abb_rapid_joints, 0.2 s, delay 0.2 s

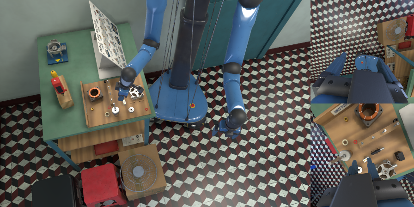R joints 13 4 110 -14 -107 67, 448 -353 118, 5 -25 -97, -99 -10 -3, 31. L joints 2 28 81 0 -109 -2, 594 231 142, 0 0 -100, 0 -100 0, 94. Torso joints 754. Base. Camera 1103 -108 1356, -46 -3 -89, -15 99 4
T_ROB_R: MoveAbsJ [13.1,3.8,110.3,-13.8,-107.3,66.7], vmax, fine, tool0;
T_ROB_R: g_MoveTo 30.7;
T_ROB_L: MoveAbsJ [1.7,28.0,81.4,0.0,-109.4,-1.7], vmax, fine, tool0;
T_ROB_L: g_MoveTo 94.0;
Set_torso [753.6];
Set_base [0.0,0.0,0.0];

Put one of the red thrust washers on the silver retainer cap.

T_ROB_R: MoveAbsJ [-1.4,2.3,105.4,-14.0,-105.7,81.9], vmax, fine, tool0;
Set_base [0.1,0.1,0.0];
